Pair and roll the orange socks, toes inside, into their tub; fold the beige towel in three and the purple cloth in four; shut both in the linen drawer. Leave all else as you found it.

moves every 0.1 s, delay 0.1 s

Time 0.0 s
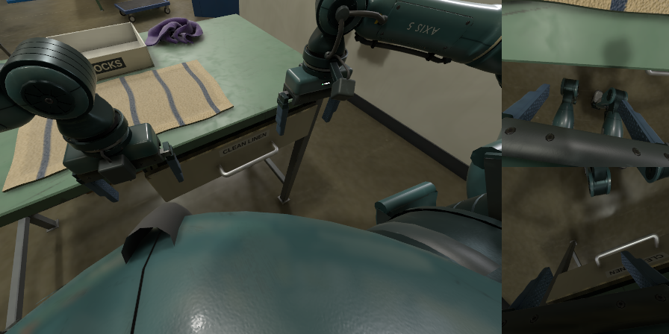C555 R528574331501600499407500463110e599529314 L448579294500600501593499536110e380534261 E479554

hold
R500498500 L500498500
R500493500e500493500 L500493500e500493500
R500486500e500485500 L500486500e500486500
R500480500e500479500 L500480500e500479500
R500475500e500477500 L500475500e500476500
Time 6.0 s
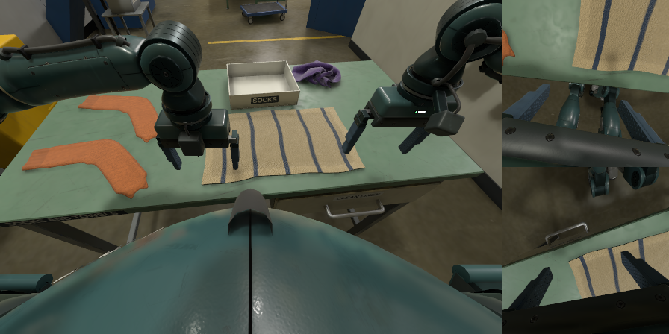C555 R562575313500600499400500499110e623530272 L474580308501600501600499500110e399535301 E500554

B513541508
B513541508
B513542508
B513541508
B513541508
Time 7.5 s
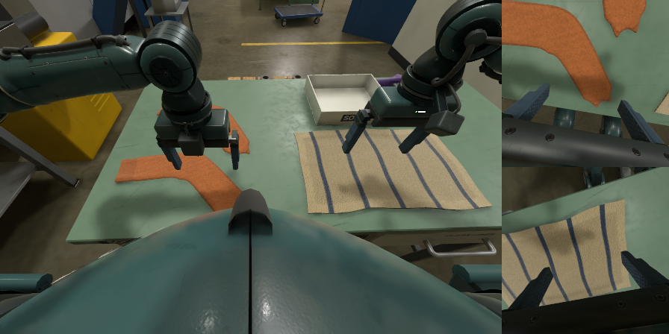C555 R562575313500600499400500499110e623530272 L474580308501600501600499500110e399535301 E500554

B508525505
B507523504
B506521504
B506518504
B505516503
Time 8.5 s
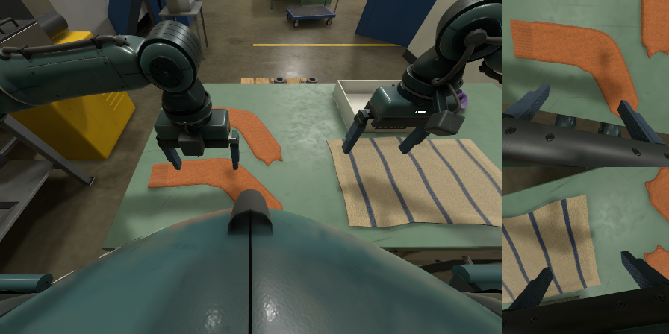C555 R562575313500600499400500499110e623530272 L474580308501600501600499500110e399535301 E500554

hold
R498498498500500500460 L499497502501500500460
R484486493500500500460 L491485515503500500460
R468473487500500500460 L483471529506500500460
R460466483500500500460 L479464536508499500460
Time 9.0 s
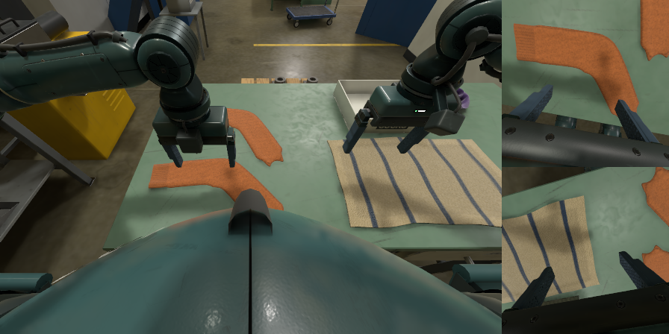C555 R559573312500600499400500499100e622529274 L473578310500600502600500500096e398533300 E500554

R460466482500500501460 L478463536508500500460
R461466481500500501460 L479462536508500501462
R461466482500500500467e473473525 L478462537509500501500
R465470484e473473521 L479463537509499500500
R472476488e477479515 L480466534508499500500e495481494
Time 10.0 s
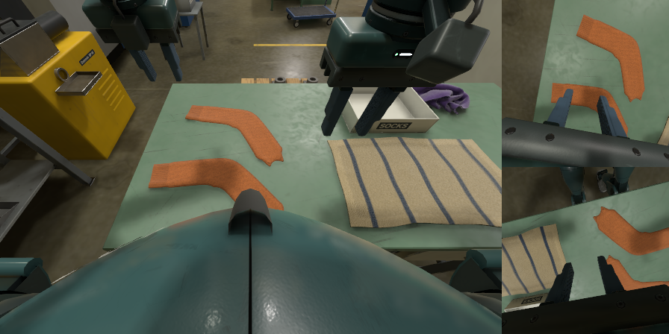C555 R531548299500600500400500499040e603512292 L456548338500597524600500501040e392520294 E500554

hold
R495515513500510500500 L499515515500502500500
R489530526500520500500 L497530530500503500500
R486538532499524500500 L495539537500503500500
R486536531500524500500 L495537536501503500500
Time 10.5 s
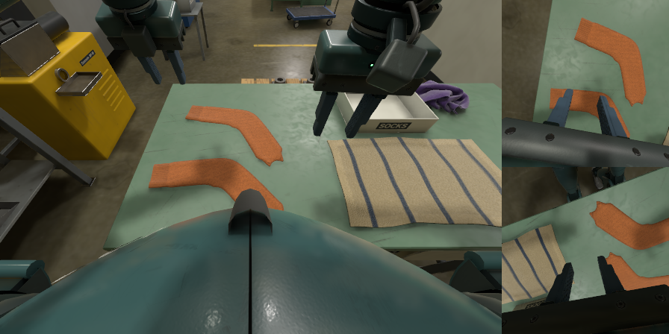C555 R529554305500600500401500513040e601515295 L456554344500597524600500499040e392523295 E500554

R486535530501525500500 L495535535502503500500
R486536531501525501500e486511512 L496535536501503500500
R486537531500524501500 L496536536501503500500
R486536531500524501500 L496536536501504500500
R486536531500524500500 L495536536502504500500e514512509
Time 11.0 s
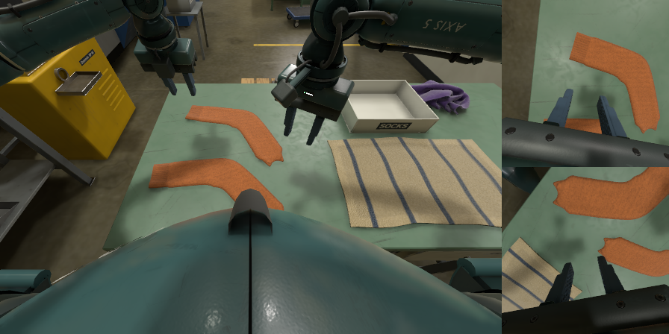C555 R522574320500600500416500554040e594522301 L453573363502597525600500494040e397532299 E500554

R486535531501524500500 L495536536502503500500
R486536530501524500500 L495536536502503500500
R486536529501523501500 L496536534501503500500
R489536524500519501500 L497535529501503500500
R492535518500514501500 L498535521
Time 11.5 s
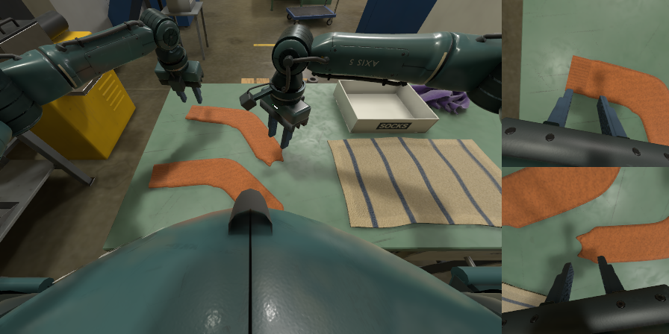C555 R514593336500600500446500584040e583531308 L451592382503596527599500487040e406540305 E500554

R496532510501508500500 L499533511501501500500
R498529503 L500529504
R500523500 L500522500
R500516500 L501515500
R500508500 L500510499
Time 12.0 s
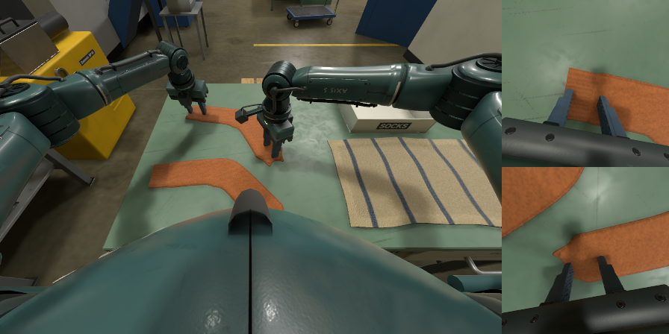C555 R512609341500600500458500591040e578539309 L450607388504596528599500486040e413547306 E500554

hold
hold
hold
R499504502499500500490 L502507499499500500490
R498504504499500500490 L504505499499500500490
R498504505500499500490 L506504499499500500490
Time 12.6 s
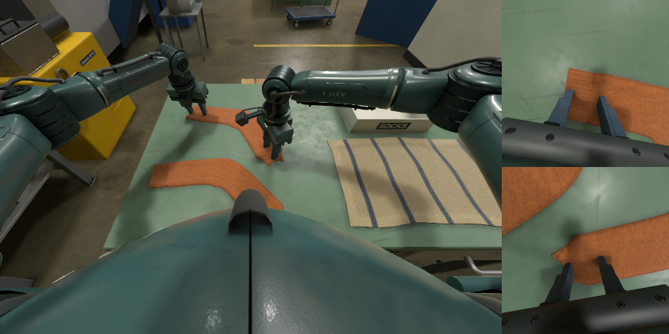C555 R512610342500600500458500591036e578540310 L450608388504596528599500485035e413548307 E500554

R498504506500499500490 L507504499499500501490
R497504506500500500490 L507504499499500500490
R497504506500500500490 L507504499499500500490
R498504505500500500492 L505504499499500500492
R499502503499500500495 L504503498499500500495
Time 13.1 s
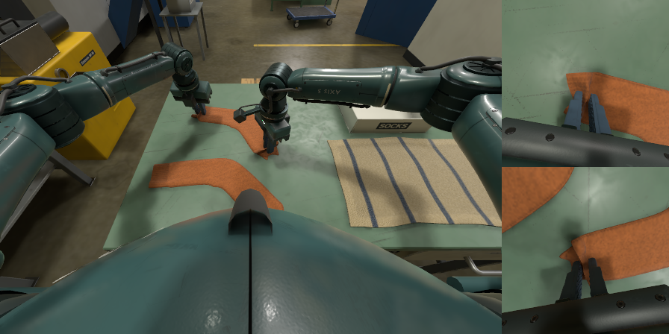C555 R511610344500600501458499591012e576540311 L453607388504596528599500485012e414548307 E500554

R499495499 L502495496e496493500
R497485496 L500485494
R496471492 L498472491
R495463489 L498463487
R496463486 L497462484
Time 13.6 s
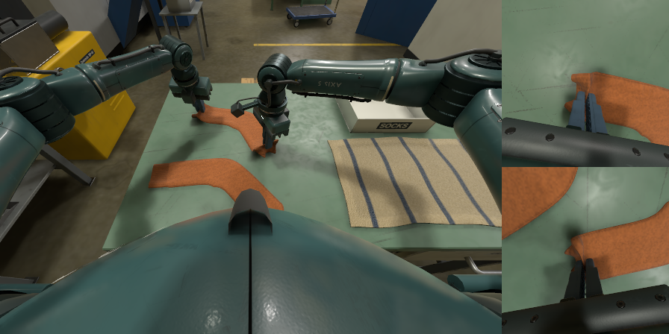C555 R509604343500600500458500591004e576537310 L454602385504596527599500485005e411544306 E500554

R497468484 L497466481499499500500
R499476478500497500500e508485497 L496476470496496500500
R501484473500493500500e510486496 L495485459493493500500
R502492468500490500500e510493496 L493494450490491500500
R504498465500490500500e513498495 L493499444489490500500
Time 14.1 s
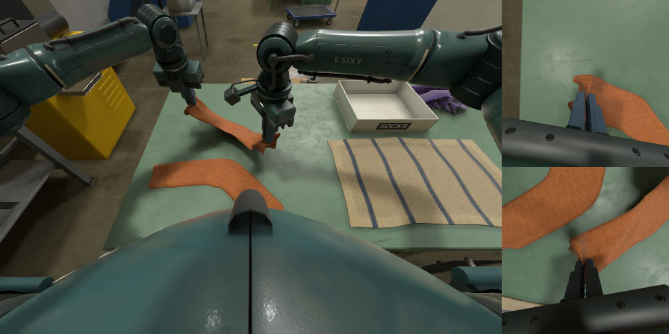C555 R508589333500600501453499588004e579529309 L452587371503597523600499491005e401538302 E500554

R504500463499490500500 L493501441489490500500e477499484
R505501462499490499500 L493502441489490501500e477497483
R502505463498491499500 L493506445489491502500
R500510465496493497500 L492511449490492505500
R496516466492496494500 L490516457493495509500
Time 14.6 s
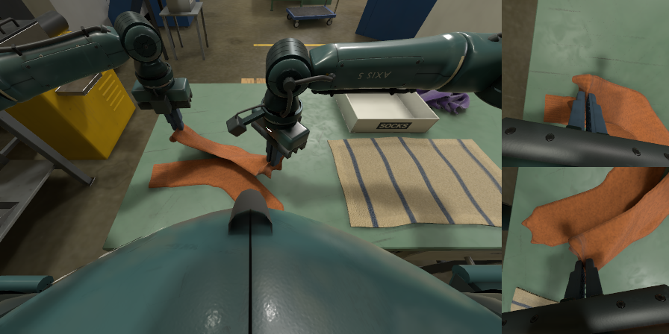C555 R510589314500600500438500579004e584528307 L448587342499600505600501508005e389536293 E500554

R494523467489498491500 L488523464496498514500
R494526471488499490500 L487526472497500515500
R496526476488500490500 L489526478498500515500
R498525480489500491500 L489525484498500514500
R499523484491500493500 L491523488498500512500
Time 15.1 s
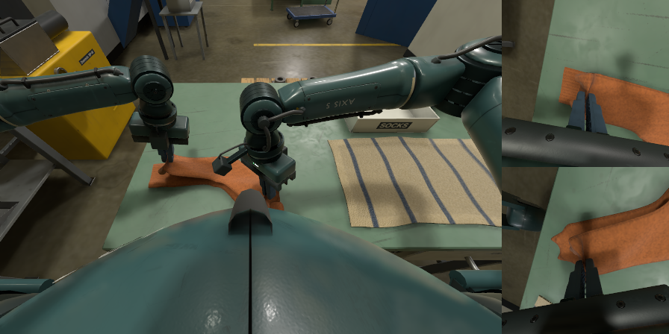C555 R508599298515597482437523574004e574534311 L443598324477597497596523512004e388540292 E500554

R500514491495500496500 L494514493499500507500
R500505497
hold
hold
hold
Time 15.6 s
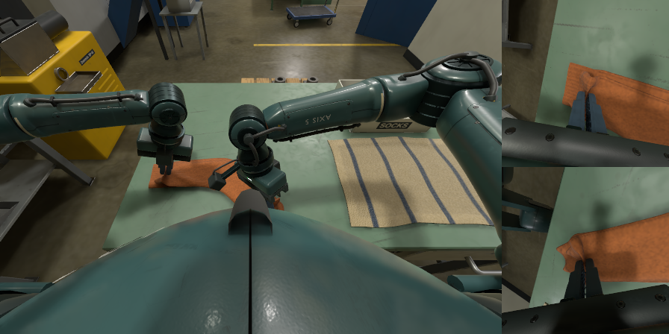C555 R508606294522594474439534572004e569539312 L440604320466594496593534511004e390542293 E500554

R500500500
R500500499500500500540 L500500500500500500540
R502500498501500501540 L497500500500500498500
R504500496502500502536 L494500500500500497500
R505499495503500502500 L493499499501500496500
R504499494503500503500 L494499499501500496500
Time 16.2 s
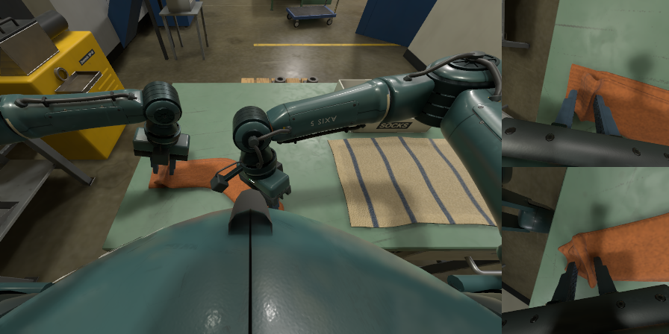C555 R509606292520595476438531572032e571539311 L438604321469595496594532512032e388542292 E500554

R504499495503500503500 L493500499501500495500
R505498495504500503500 L493498499500500495500
R505489495507500505500 L493489499501500492500
R504478495510500508500e518481495 L494478499501500488500e480488478
R503466495513500511500 L495466499502500483500e475484470
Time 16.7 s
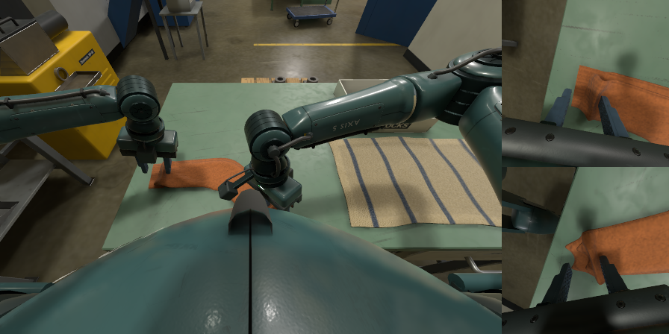C555 R512602289513598485436519575045e576537310 L435601320480598498597520512044e381541285 E500554

R503462496513500511500 L495462500502500482500
R502474498509500507500 L497474500501500488500
R501490500 L499490500
hold
R500501500499500500500
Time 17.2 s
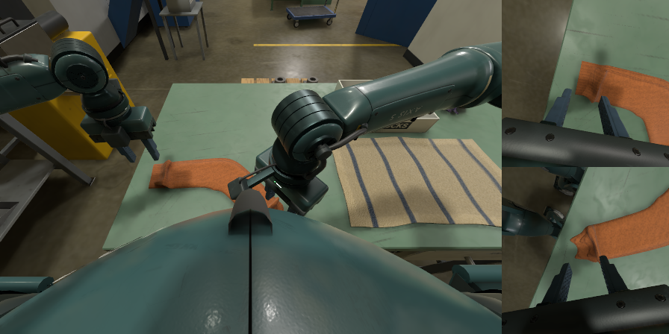C555 R513590288500600501435499576045e584528307 L433589320500600500599500512044e373536274 E500554

R503500501499502500500 L503501498500501500523
R519495512500510500500 L521503491500507501500
R537490523500519500500 L540505484501514501500
R548488529500524500500 L551506480501518502500
R548488529500524500500 L552506479501519501500
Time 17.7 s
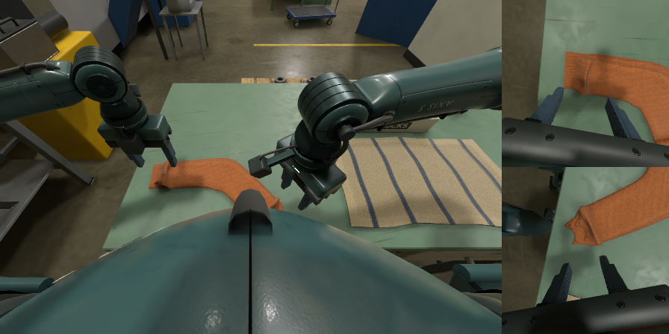C555 R523588294500600500450500587045e594527302 L444590315499600501600501498067e376537279 E500554

R547488529500524500500e542495463 L551507479500519501500e534503536
R547488528500524500500 L551507479500518501500e539501536
R545488526500524500500 L551506480501518501500
R542487522500526500500 L551506479500518501500
R537485516500531499500 L551506479500518501500
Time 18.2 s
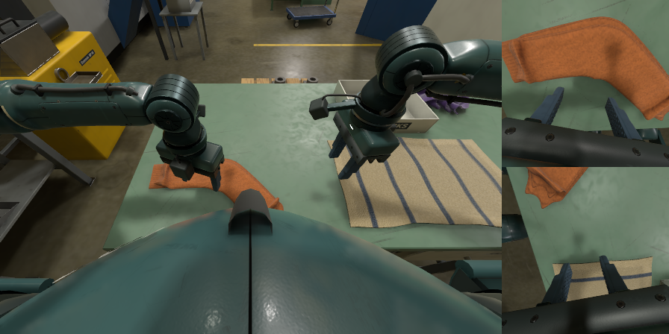C555 R546582309499600500492500600045e615526283 L471594304496600503594504465067e395539298 E500554

R533484511500537499500 L551506479501518501500
R528483507500540500500 L552506479501519501500
R526483504500540500500 L552506480500519501500
R525482503500540500500e509495482 L551506480500518501500
R525483503500541500500e508496483 L548508480501518501500
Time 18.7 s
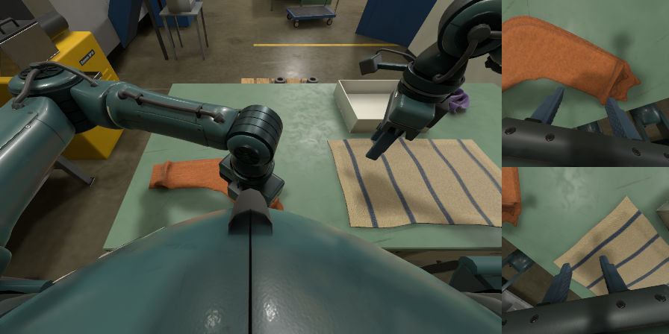C555 R561574313500600500551500586045e623526272 L496597294495600505579507439067e425543311 E500554

R525483502500540500500e507498484 L537516485501514501500
R525483502500539500500e506499485 L523525491501508501500
R522484502500535500500e504498488 L510526496501503501500
R517488502500528500500 L502521499
R510493501500517500500 L499512501501500500500
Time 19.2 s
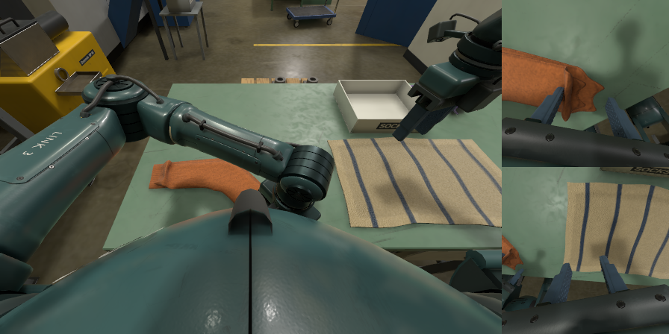C555 R575564315500600500596500527045e626525263 L512607288493599508564510424067e446547311 E500554

L499505501
hold
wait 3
R500500501 L499505501
hold
hold
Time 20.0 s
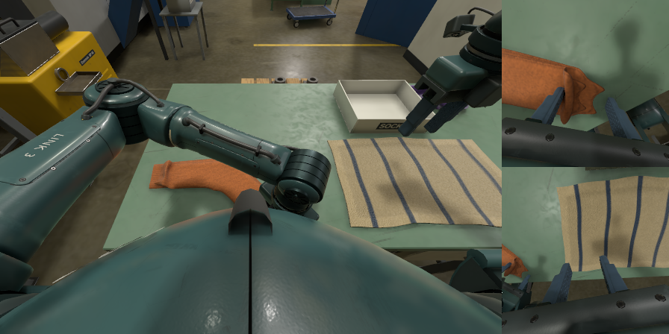C555 R576563315500600500598500518045e627525262 L512608288494600507564509424067e445548311 E500554

hold
L497505504501500501460
L494506507501500501460
L492505510501499502460
L490505512502499503460
L490505511502499502460
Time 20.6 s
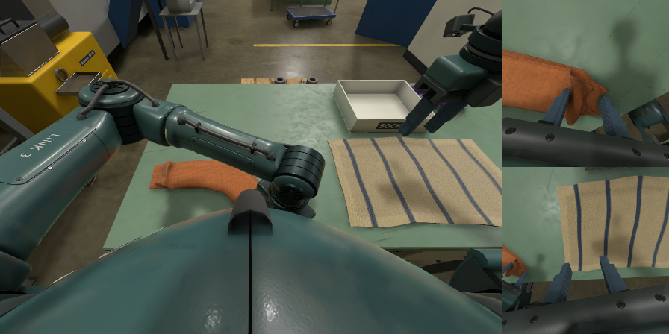C555 R576563315500600500598500518045e627525263 L511608289495600506564508424044e443548311 E500554

R500501501 L490505511502499502461
L491505510
L492505509
L493505507
L495503505
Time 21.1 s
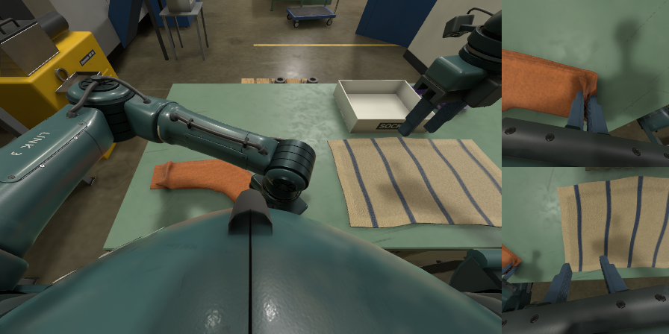C555 R576563315500600500598500518045e627525263 L508608293494599508564510424006e440547311 E500554

L495493504498500499500e491493501
L495480505495500496500
L493474508490499491500
L491477511484499487500
L488485514479500483500
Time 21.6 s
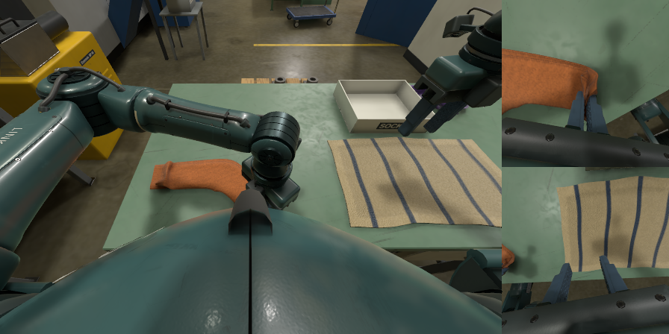C555 R576564315500600500598500518045e627525262 L505601296502600498565497424006e432545311 E500554

L487492515476500481500
L487499515476500480500
R500500500 L487503515476500480500
L487507515477500480500
L487510515477499481500
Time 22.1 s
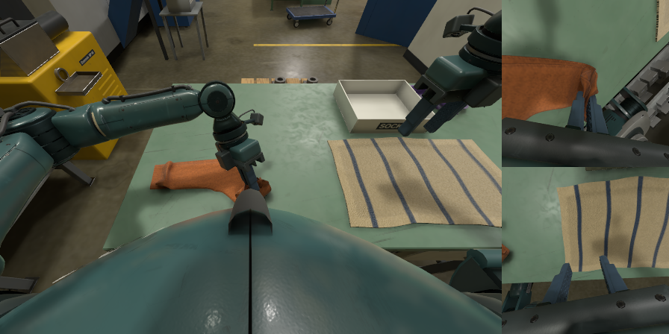C555 R576563315500600500598500518045e627525262 L498598304535583458554445436006e409555303 E500554

L488514514480500483500
L490515512483500485500
L494510507490500491500
hold
hold
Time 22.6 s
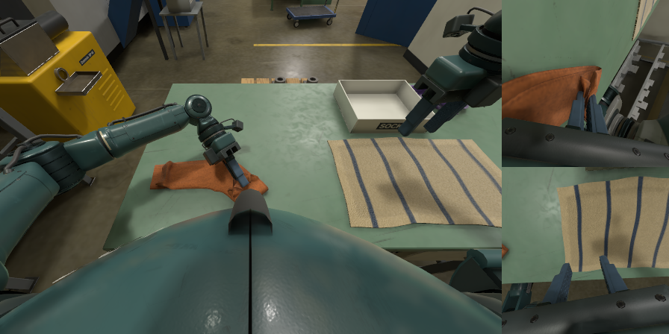C555 R576563315500600500598500518045e627525262 L494604310553557438537418456006e406568296 E500554

hold
hold
L500498499500500500540
L501495499500500500540
L499491501501500501540
L497489504502500502537
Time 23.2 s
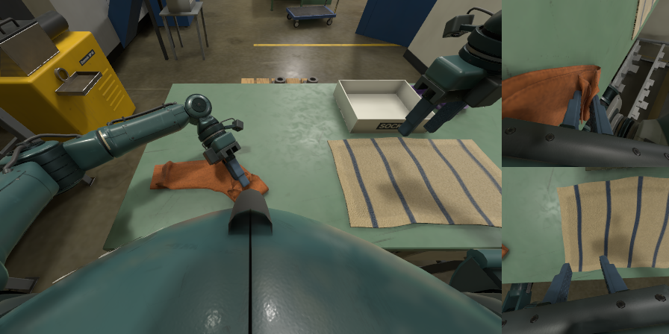C555 R576563315500600500598500518045e627525262 L494603310553558438537418456019e406567296 E500554

L493485509504500503500
L491482511506500505500
L494481507513500511500
L500483500519500516500e498468511
L506484495523500519500
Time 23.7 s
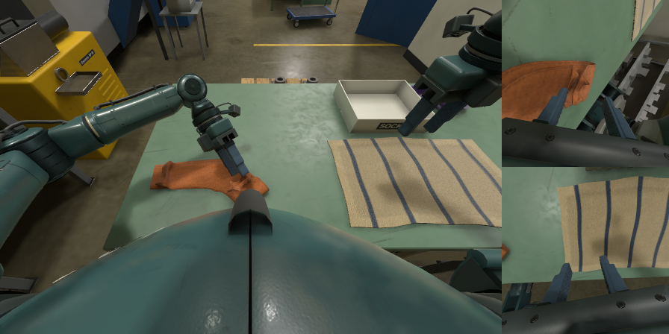C555 R576564315500600500598500518045e627525262 L491595313547569445545428448056e404560298 E500554

L508485493523500519500
L512486490523501519500
L515487489522500519500
L519488488523500519500
L520489488521500518500
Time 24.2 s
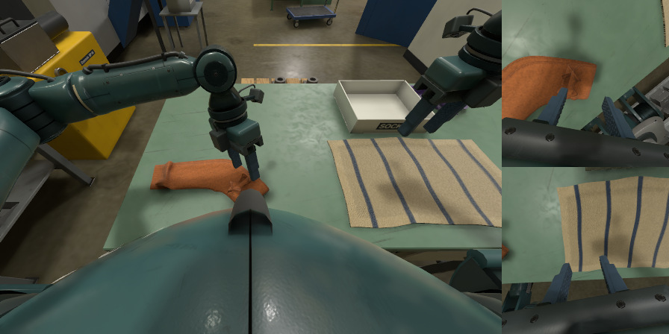C555 R576564315500600500598500518045e627525262 L496587309517596480562474426056e412543307 E500554

L513493492514500512500
hold
hold
L500500500
L501502499501500501500
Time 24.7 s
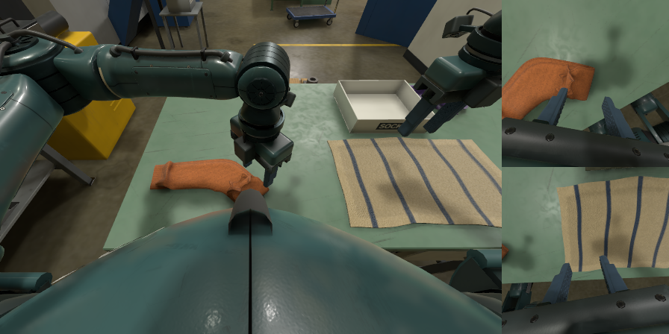C555 R576564315500600500598500518045e627525262 L501585306500600501565501424056e426534311 E500554

L500510496508500506500
L499520493515500513500
L499525492519500516500
L498525493519500516500
L496527498515500513500e537494499
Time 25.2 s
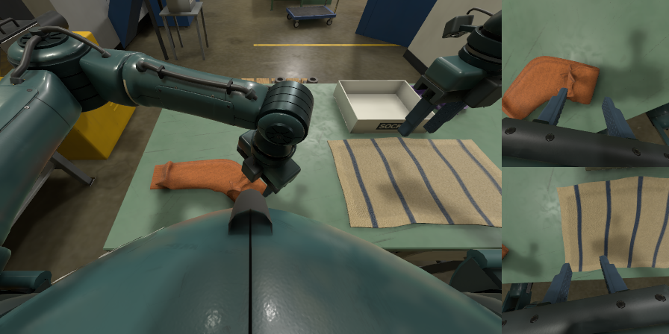C555 R576564315500600500598500518045e627525262 L501592303484597518563524426056e436533312 E500554

L496528502511500509500e528491498
L497524503506500505500e518495498
L498517501
L499509501
L499503500500500500500
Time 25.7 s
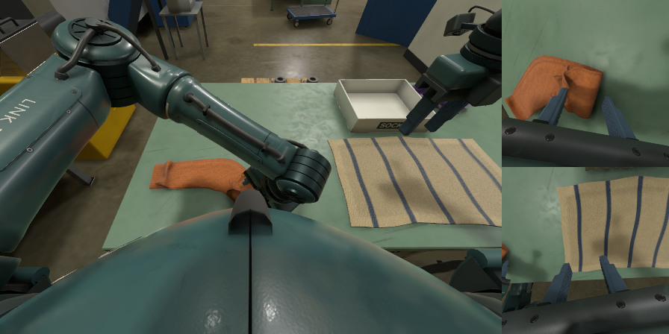C555 R576563315500600500598500518045e627524262 L499603303471589535558546432056e449530312 E500554

L500500500
hold
L500500500500500500460
L499501502500500500460
L498502503500500500460
L497503504500500500460
